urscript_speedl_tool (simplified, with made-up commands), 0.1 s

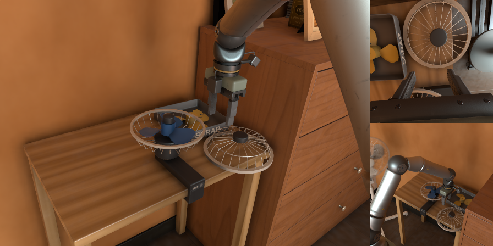R 119 391 745, 0 100 0, 57 0 -82, 63. Camera 521, 3 49 87, 100 -6 0

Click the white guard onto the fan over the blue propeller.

speedl(in_tool([0.138, 0.085, 0.080, 0.00, 0.00, -1.71]), a=5)
rq_move(109)
